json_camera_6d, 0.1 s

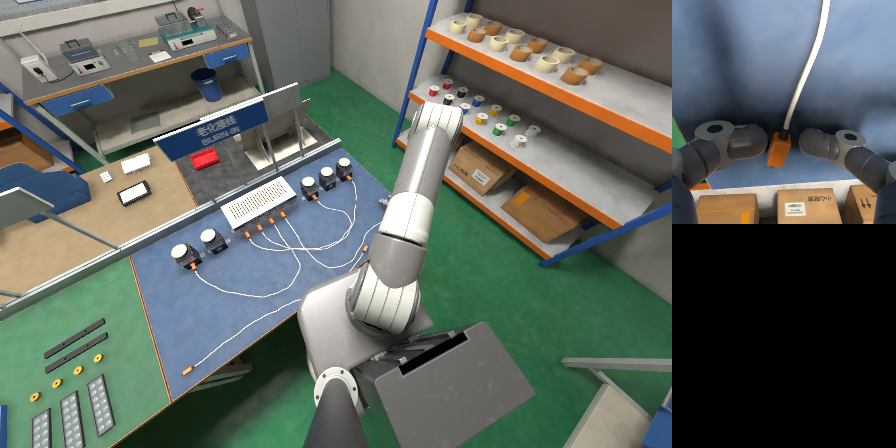R 321 -37 1154, 13 38 92, -50 -77 39, 24, tips 0 -25 158, 30 123 158, 0 22 160, -30 119 162. Base. Camera 1783, 0 -50 -86
{"arm": {"position": [0.321, -0.037, 1.154], "rotation": [-0.857, 0.508, -0.085, -0.498, -0.774, 0.391], "gripper": 0.024, "thumb": [0.000, -0.025, 0.158], "index": [0.030, 0.123, 0.158], "middle": [0.000, 0.022, 0.160], "ring": [-0.030, 0.119, 0.162]}, "base": [0.000, 0.000, 0.000]}

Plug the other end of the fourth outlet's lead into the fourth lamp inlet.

{"arm": {"position": [0.321, -0.037, 1.154], "rotation": [-0.856, 0.509, -0.085, -0.498, -0.773, 0.393], "gripper": 0.024, "thumb": [0.000, -0.024, 0.158], "index": [0.030, 0.125, 0.157], "middle": [0.000, 0.022, 0.160], "ring": [-0.030, 0.123, 0.158]}, "base": [0.000, 0.000, 0.000]}
